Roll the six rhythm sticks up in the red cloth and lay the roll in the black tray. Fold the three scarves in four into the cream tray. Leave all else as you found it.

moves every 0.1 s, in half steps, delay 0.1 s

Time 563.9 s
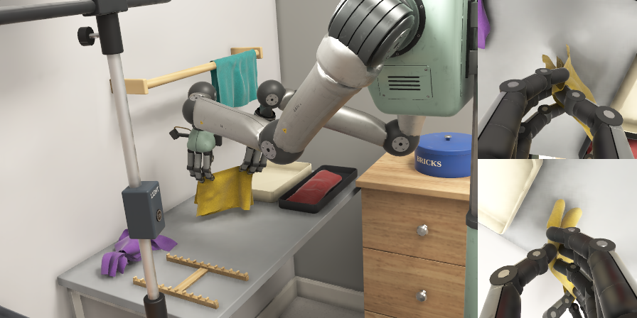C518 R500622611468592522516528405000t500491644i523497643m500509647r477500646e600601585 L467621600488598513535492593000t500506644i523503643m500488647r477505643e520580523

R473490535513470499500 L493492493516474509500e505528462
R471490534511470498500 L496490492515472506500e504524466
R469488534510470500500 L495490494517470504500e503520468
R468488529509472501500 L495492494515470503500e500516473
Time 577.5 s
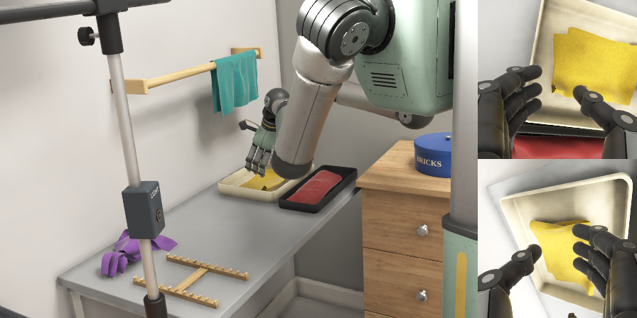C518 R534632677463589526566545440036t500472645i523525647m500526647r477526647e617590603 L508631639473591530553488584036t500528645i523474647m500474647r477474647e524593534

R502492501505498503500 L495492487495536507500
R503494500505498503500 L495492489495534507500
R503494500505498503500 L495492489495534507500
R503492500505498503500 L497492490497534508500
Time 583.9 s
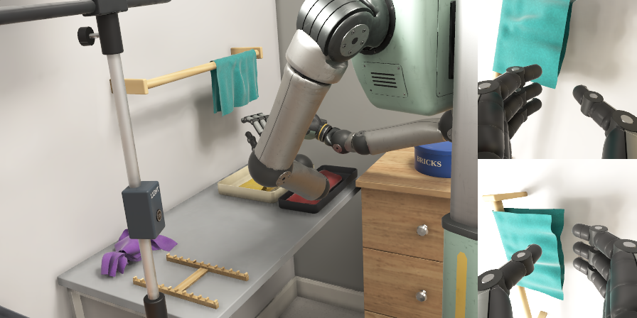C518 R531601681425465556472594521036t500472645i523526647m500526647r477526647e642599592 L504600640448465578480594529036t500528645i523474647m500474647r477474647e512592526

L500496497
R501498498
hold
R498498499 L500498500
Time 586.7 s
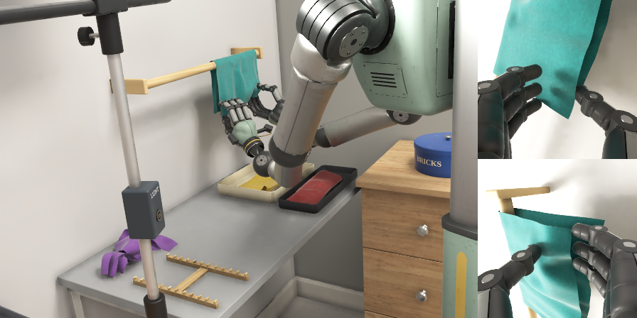C518 R513585692434443549454582534036t500472645i523526647m500526647r477526647e611586604 L486588654456443569470582549036t500528645i523474647m500474647r477474647e524588542

hold
L502498497
hold
hold
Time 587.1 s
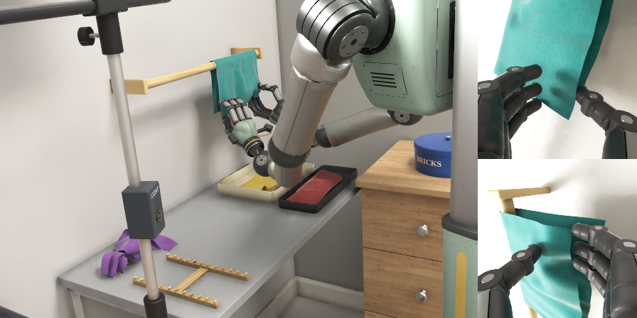C518 R513585692434443549454582534036t500472645i523526647m500526647r477526647e611586604 L487588654456443569470582549036t500528645i523474647m500474647r477474647e524588542

R500500497
R500502497
R502506497
R502508497
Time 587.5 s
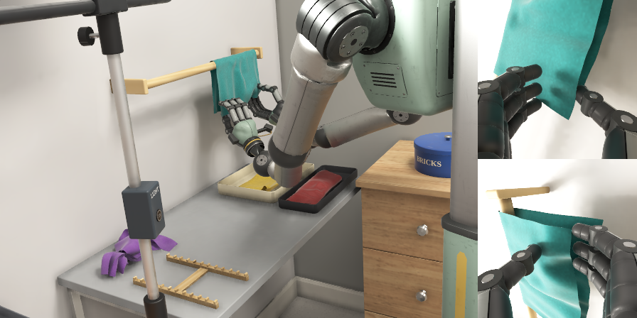C518 R513586692434443549454582534036t500472645i523526647m500526647r477526647e610586604 L487588654456443569470582549036t500528645i523474647m500474647r477474647e524588542

R502510497
R500508497
R497506500
R493502503
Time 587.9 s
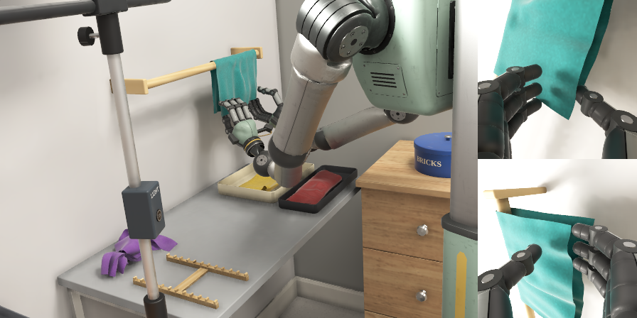C518 R513589692434443549454582534036t500472645i523526647m500526647r477526647e608585604 L487588654456443569470582549036t500528645i523474647m500474647r477474647e524588542

R493494503
R496490499
R500486497
R502486497
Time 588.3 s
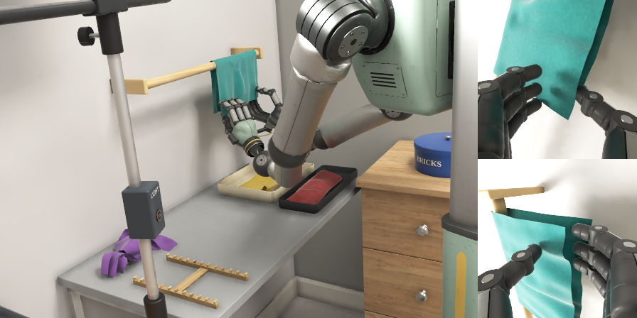C518 R511588693434443549454582534036t500472645i523526647m500526647r477526647e605583605 L486588654456443569470582549036t500528645i523474647m500474647r477474647e524588542

R504484498
R502486497
R501488498
R501490498
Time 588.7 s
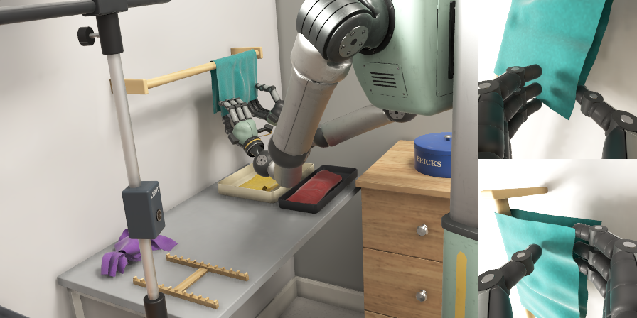C518 R511586693434443549454582534036t500472645i523526647m500526647r477526647e608584605 L487588654456443569470582549036t500528645i523474647m500474647r477474647e524588542

hold
R502496497
hold
hold
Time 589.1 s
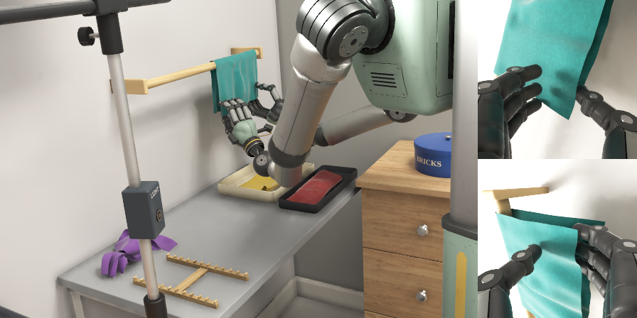C518 R511585693434443549454582534036t500472645i523526647m500526647r477526647e608584605 L486588654456443569470582549036t500528645i523474647m500474647r477474647e524588542

Rt500504500i500496500m500495500r500496500 Lt500496500i500504500m500504500r500504500
Rt500506500i500494500m500494500r500495500 Lt500495500i500506500m500506500r500505500
Ri500494500m500494500r500495500 Lt500495500r500505500
Rt500506500i500494500m500494500r500495500 Lt500495500i500506500m500506500r500505500
Rt500506500i500494500m500494500r500495500 Lt500495500i500506500m500506500r500505500
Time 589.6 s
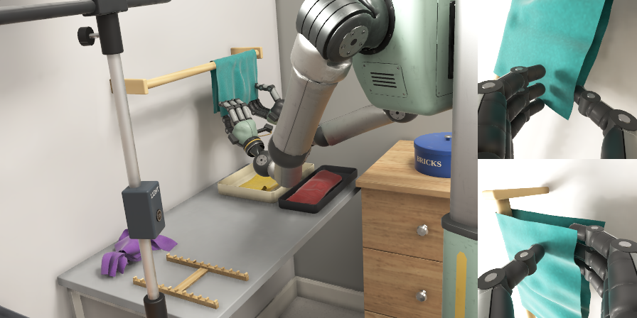C518 R511585693434443549454582534026t500477645i523521647m500521647r477522647e608584605 L487588654456443569470582549027t500524645i523479647m500479647r477478647e524588542

Rt500506500i500494500m500494500r500495500 Lt500495500i500506500m500506500r500505500
Rt500506500i500494500m500494500r500495500 Lt500495500i500506500m500506500r500505500
Rt500506500i500494500m500494500r500495500 Lt500495500i500506500m500506500r500505500
Rt500506500i500494500m500494500r500495500 Lt500495500i500506500m500506500r500505500
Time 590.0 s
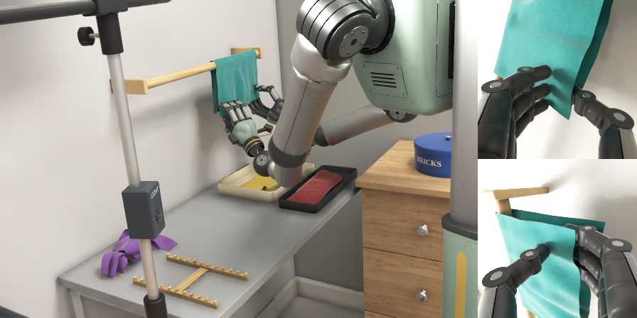C518 R511585693434443549454582534013t500483645i523514647m500514647r477516647e608584605 L487588654456443569470582549015t500518645i523485647m500485647r477484647e524588542

Rt500506500i500494500m500494500r500495500 Lt500495500i500506500m500506500r500505500
Rt500506500i500494500m500493500r500494500 Lt500495500i500506500m500506500r500505500
Rt500506500i500493500m500493500r500494500 Lt500495500i500506500m500506500r500506500
Rt500506500i500493499m500493499r500494500 Lt500495500i500506500m500506500r500506500
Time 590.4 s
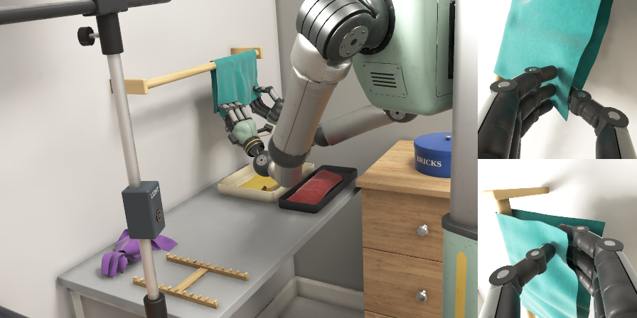C518 R511585693434443549454582534000t500490645i523506647m500507648r477509647e608584605 L487588654456443569470582549002t500512645i523493647m500493647r477490647e524588542

Rt500507499r500494499 Lt500495500i500506500m500506500r500506500
Rt500503499m500496498r500494500 Lt500494500m500506499r500506500
Rt500506497m500493497r500498499 Lt500497499i500502499m500504498r500503500
Rt500511495i500496498m500490496r500497498 Lt500491496i500504498m500508496r500503498
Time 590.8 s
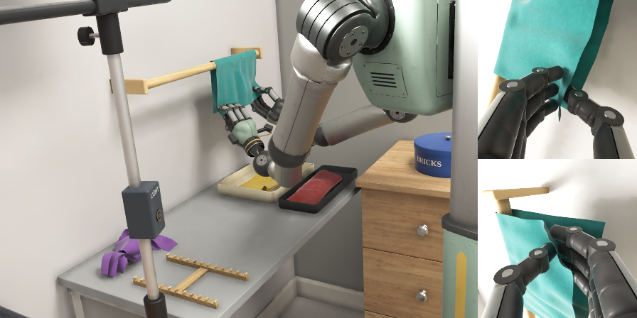C518 R511585693434443549454582534000t500491647i523501647m500507649r477503647e608584605 L487588654456443569470582549000t500511646i523498647m500494649r477496647e524588542

Rt500515493i500494497m500488495r500496497 Lt500486494i500506497m500511495r500505497
Rt500516492i500494497m500487495r500496498 Lt500483492i500507497m500513495r500506497
hold
hold
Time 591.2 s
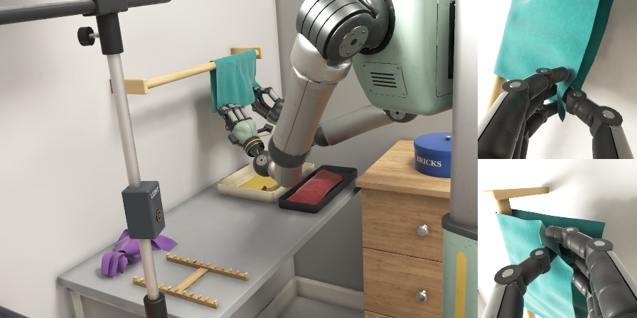C518 R511585693434443549454582534000t500494645i523495644m500508649r477499644e608584605 L487588654456443569470582549000t500508646i523505644m500493649r477502644e524588542

R503496495 Lt500486493
Rm500485494 L502496497m500515494
R503498495
hold
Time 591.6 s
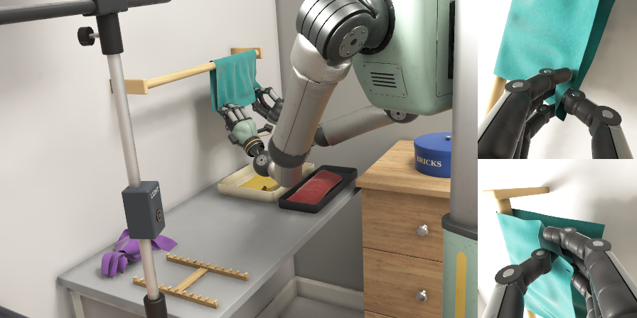C518 R511585693434443549454582534000t500495645i523494643m500509649r477498644e609585605 L487588654456443569470582549000t500508645i523506644m500492649r477503644e524588542

R503498495
L502496497
hold
R503496495
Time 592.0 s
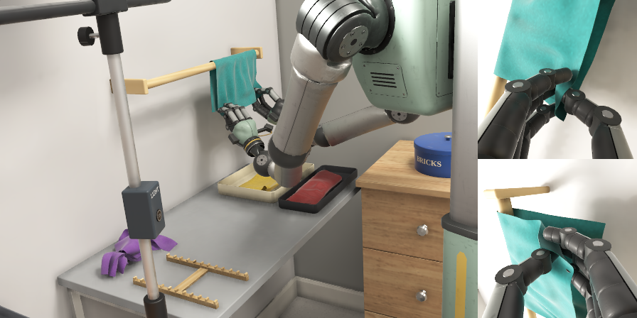C518 R512585693434443549454582534000t500495645i523494643m500509649r477498644e609585605 L487588654456443569470582549000t500508645i523506644m500492649r477503644e524588542

hold
hold
hold
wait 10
R509494494498502499500 L506490492
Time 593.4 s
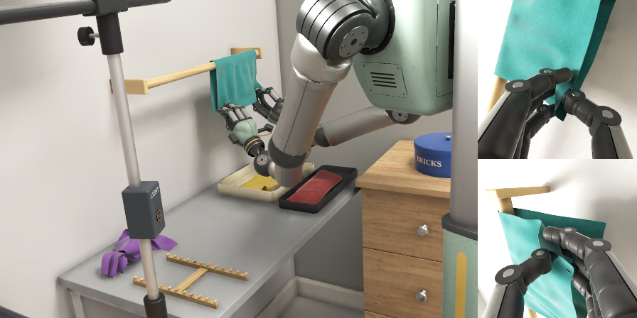C518 R512585692434443549454582534000t500495645i523494643m500509649r477498644e610586604 L487588654456443569470582549000t500508645i523506644m500492649r477503644e524588542

R519490487497502498500 L515486486496502499500
R529486479496500495500e559526495 L525484478492502497500
R537480475496500492500e574526496 L532482471492502494500
R538480473494502491500e573524493 L535480471492504494500
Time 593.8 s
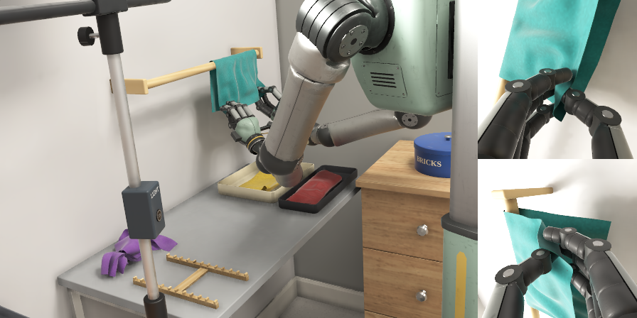C518 R515583690433446550456584532000t500495645i523494643m500509649r477498644e618590603 L490586652456446571471584546000t500508645i523506644m500492649r477504644e518590535

R538482473493502493500 L534480473491504496500
R538482473495500494500 L533480474491504496500
R537480475496500492500 L531478473492504494500
R536478474494502491500 L531478473492504494500
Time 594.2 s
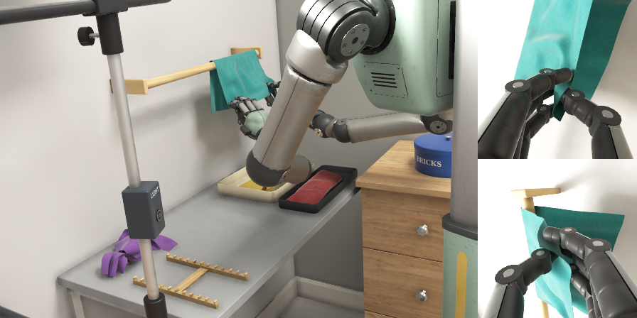C518 R524579684430453554463588528000t500495645i523494643m500509649r477498644e638595600 L498582646456454577477589540000t500507645i523506644m500492650r477504644e508592523

R536476474494502491500 L531476473491504496500
R534476473492500490500 L528474474491506496500e471492475
R533476474492500490500 L528474474489506495500e472492478
R533474474492502490500 L527472475489504495500e478494479
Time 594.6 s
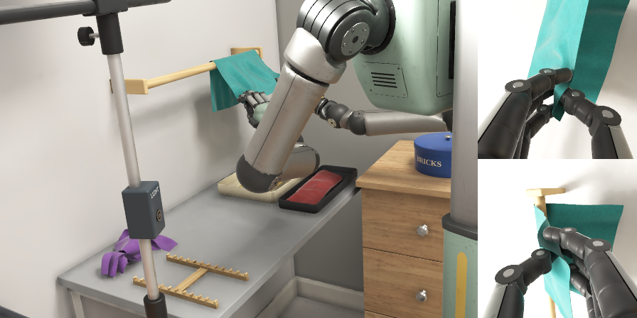C518 R531575679427461556469592524000t500495645i523494643m500509649r477498644e648596599 L504577641457461581481592535000t500507645i523506644m500492650r477504644e504592517

R533474474491502491500 L527472475489504495500
R532472471491500491500 L528472474489504495500
R532474471492500490500 L528472474489504495500
R532474471492500490500 L527472472489506492500
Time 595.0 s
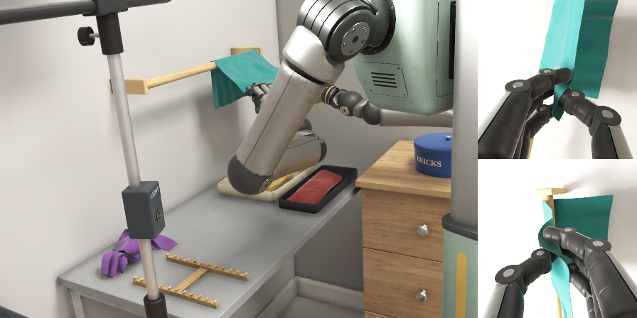C518 R537570673425470559476595518000t500495645i523494643m500509649r477498644e660594598 L510572636458470586486595527000t500507645i523506644m500492650r477504644e500591513

R531476473492500490500 L527474472489506492500
R531476473492502490500 L527476472489504495500
R532476471492502490500 L527476472490504498500
R531478470493502493500 L525476471488504496500e493498495
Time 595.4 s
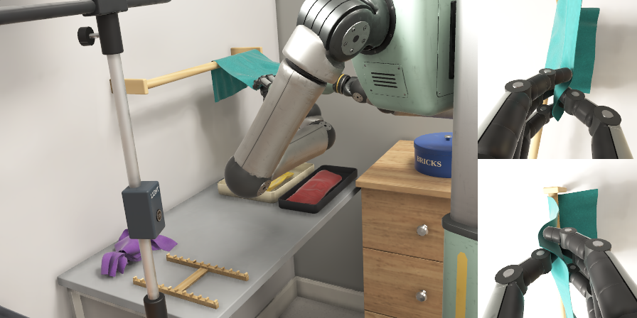C518 R545565667423482562486598511000t500495645i523494643m500509649r477498644e672591597 L517566629460481590492598517000t500507645i523506644m500492650r477504644e499591509

R531478470493502493500 L525476471489506495500
R530480467492502490500 L525476471489506495500
R530480467492502490500 L525478471489504495500
R532478469492502490500 L526478470489504495500e525516493
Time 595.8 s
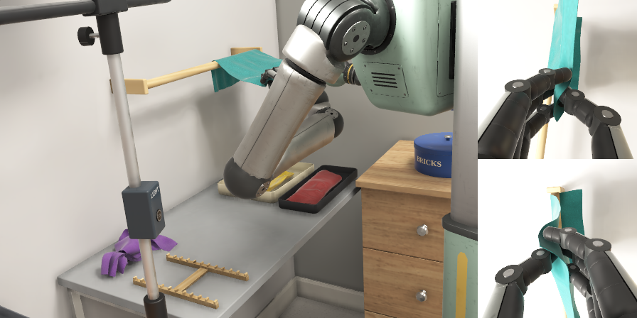C518 R551561661423489563492599507000t500495645i523494643m500509650r477499644e677589596 L522562624463489592496599510000t500507645i523506644m500492650r477504644e499591508

R531480470492502490500 L525480471488504496500e535522488
R524484473493502493500 L520482475491504496500e532518493
R517488480496500495500 L514486483494504498500e520510499
R507492490 L507492490e509504501
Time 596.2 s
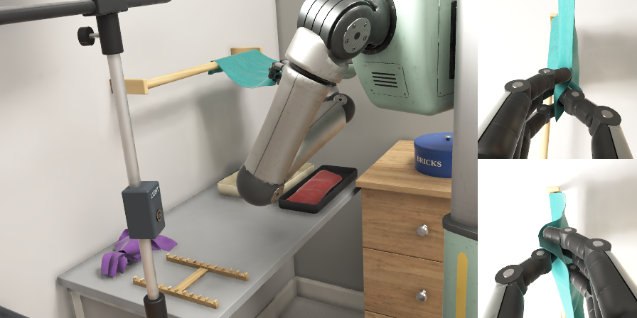C518 R558557654424499565499600500000t500495645i523494643m500509650r477499644e685585596 L528558618467499594500600501000t500507645i523506644m500492650r477504644e506595506

R502496497500500500500
L500500497
R500498497
R500498497500500500500
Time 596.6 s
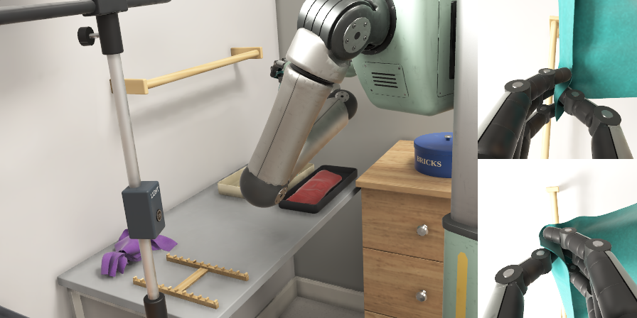C518 R558557654424500565500600500000t500495645i523494643m500509650r477499644e685584596 L528557618467500594499600500000t500507645i523506644m500492650r477504644e506595506

hold
hold
L500500497
hold
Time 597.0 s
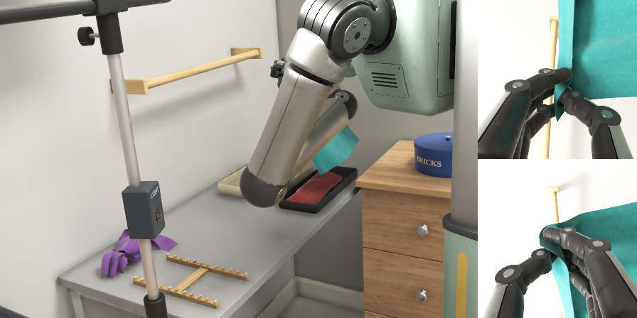C518 R558557654424500565500600500000t500495645i523494643m500509650r477499644e685585596 L528557618467500594499600500000t500507645i523506644m500492650r477504644e506595506

hold
hold
hold
hold
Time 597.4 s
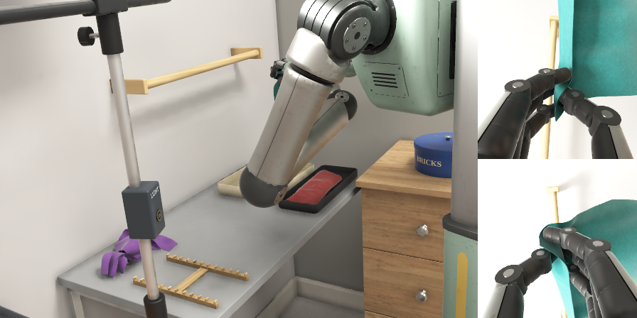C518 R558557654424500565500600500000t500495645i523494643m500509650r477499644e685585596 L528557618467500594499600500000t500507645i523506644m500492650r477504644e506595506

hold
hold
hold
hold
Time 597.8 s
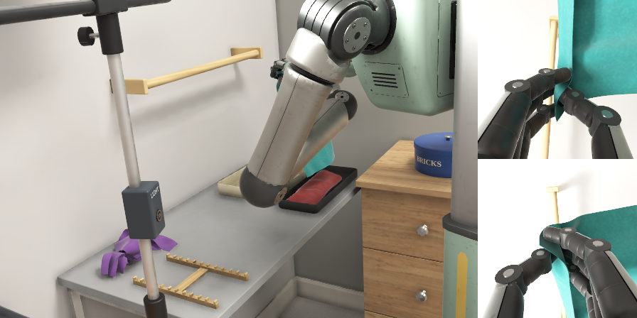C518 R558557654424500565500600500000t500495645i523494643m500509650r477499644e685585596 L528557618467500594499600500000t500507645i523506644m500492650r477504644e506595506

hold
hold
hold
hold
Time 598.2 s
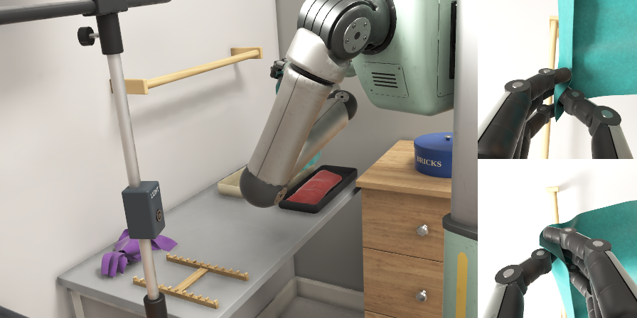C518 R558557654424500565500600500000t500495645i523494643m500509650r477499644e685585596 L528557618467500594499600500000t500507645i523506644m500492650r477504644e506595506

hold
hold
hold
hold
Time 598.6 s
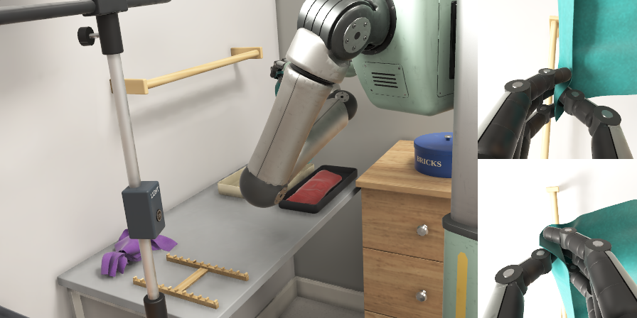C518 R558557654424500565500600500000t500495645i523494643m500509650r477499644e685585596 L528557618467500594499600500000t500507645i523506644m500492650r477504644e506595506

hold
hold
hold
hold
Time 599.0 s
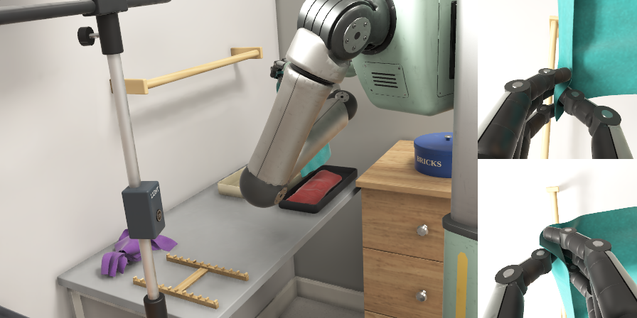C518 R558557654424500565500600500000t500495645i523494643m500509650r477499644e685585596 L528557618467500594499600500000t500507645i523506644m500492650r477504644e506595506

hold
hold
hold
hold
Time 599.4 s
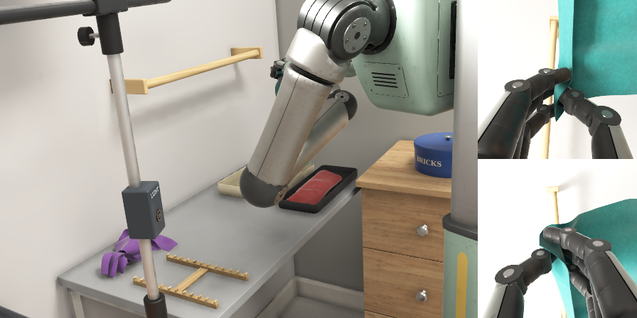C518 R558557654424500565500600500000t500495645i523494643m500509650r477499644e685585596 L528557618467500594499600500000t500507645i523506644m500492650r477504644e506595506

hold
hold
hold
hold
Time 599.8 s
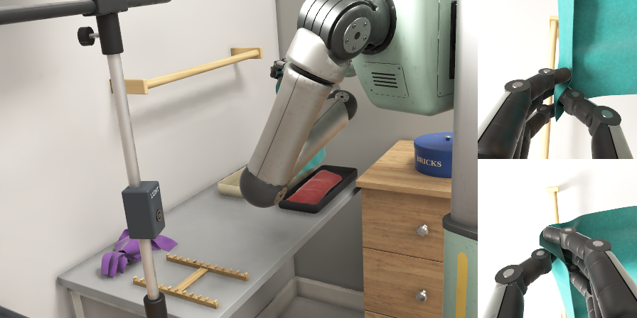C518 R558557654424500565500600500000t500495645i523494643m500509650r477499644e685585596 L528557618467500594499600500000t500507645i523506644m500492650r477504644e506595506

hold
hold
hold
hold
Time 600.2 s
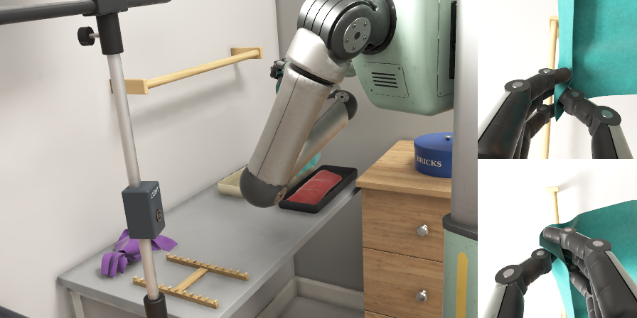C518 R558557654424500565500600500000t500495645i523494643m500509650r477499644e685585596 L528557618467500594499600500000t500507645i523506644m500492650r477504644e506595506

hold
hold
hold
hold
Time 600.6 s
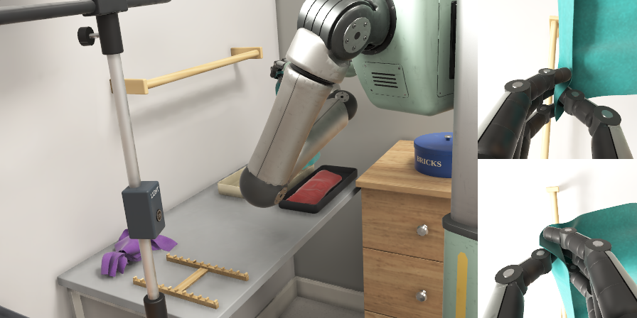C518 R558557654424500565500600500000t500495645i523494643m500509650r477499644e685585596 L528557618467500594499600500000t500507645i523506644m500492650r477504644e506595506

hold
hold
hold
hold
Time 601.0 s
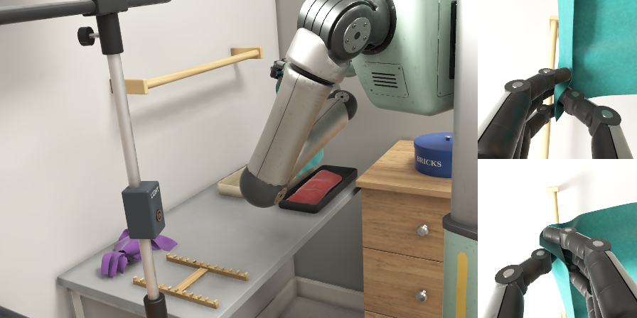C518 R558557654424500565500600500000t500495645i523494643m500509650r477499644e685585596 L528557618467500594499600500000t500507645i523506644m500492650r477504644e506595506

B500500501
B500500509
B500500524
B500500540
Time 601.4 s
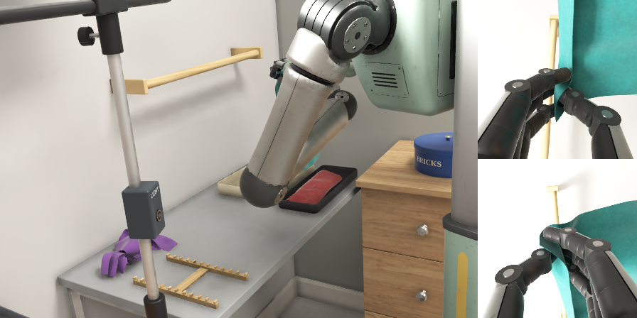C518 R557557654423500564500600500000t500495645i523494643m500509650r477499644e684585597 L527557617466500594499600500000t500507645i523506644m500492650r477504644e506595505

B500500554
B500500563
B500500567
B500500567
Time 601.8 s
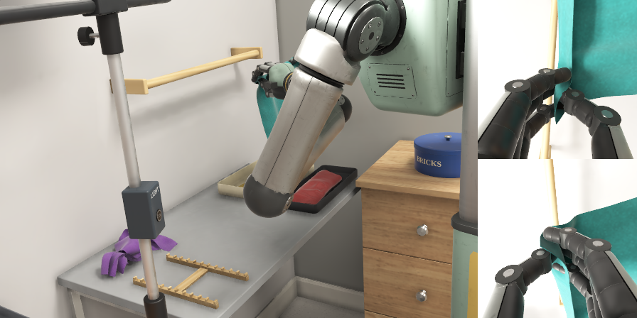C518 R536557645415500552500600500000t500495645i523494643m500509650r477499644e670585608 L512557605452500588499600500000t500507645i523506644m500492650r477504644e508595491

L501498496 B500500561
B500500551
B500500538
B500500522
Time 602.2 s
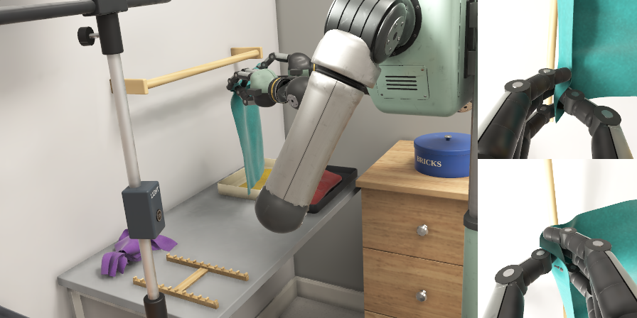C518 R513557631406500535500600500000t500495645i523494643m500509650r477499644e652585619 L496557586437500578499600500000t500507645i523506644m500492650r477504644e514595474

hold
hold
hold
hold
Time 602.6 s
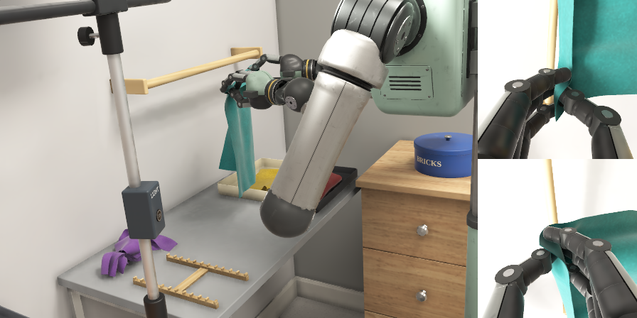C518 R508557627405500532500600500000t500495645i523494643m500509650r477499644e647585621 L494557582434500575499600500000t500507645i523506644m500492650r477504644e515595470

hold
hold
hold
hold
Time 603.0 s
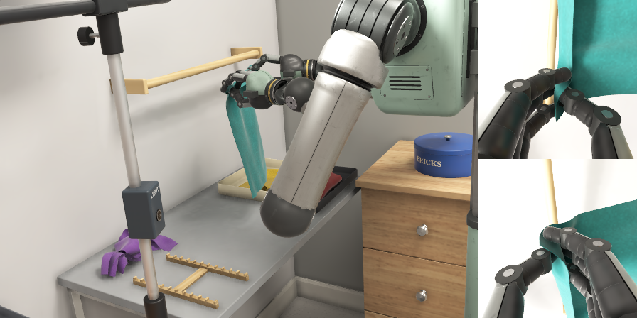C518 R508557627405500532500600500000t500495645i523494643m500509650r477499644e647585621 L494557582434500575499600500000t500507645i523506644m500492650r477504644e515595470

hold
hold
hold
hold
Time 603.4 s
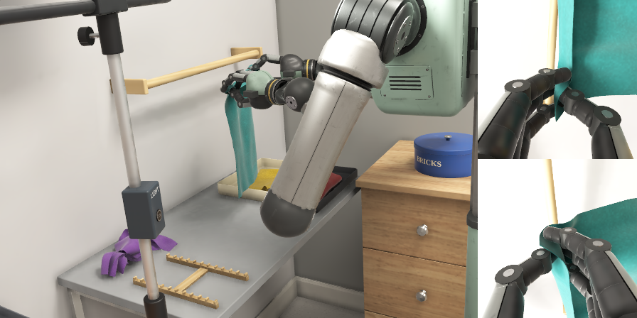C518 R508557627405500532500600500000t500495645i523494643m500509650r477499644e647585621 L494557582434500575499600500000t500507645i523506644m500492650r477504644e515595470

hold
hold
hold
hold
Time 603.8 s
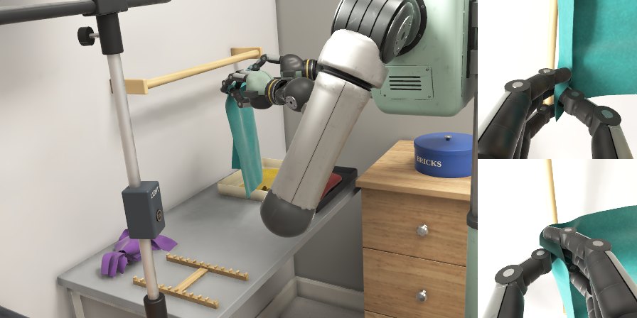C518 R508557627405500532500600500000t500495645i523494643m500509650r477499644e647585621 L494557582434500575499600500000t500507645i523506644m500492650r477504644e515595470

hold
hold
hold
hold
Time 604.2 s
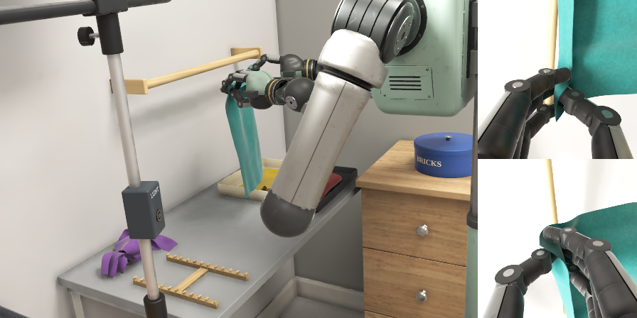C518 R508557627405500532500600500000t500495645i523494643m500509650r477499644e647585621 L494557582434500575499600500000t500507645i523506644m500492650r477504644e515595470

hold
hold
hold
hold
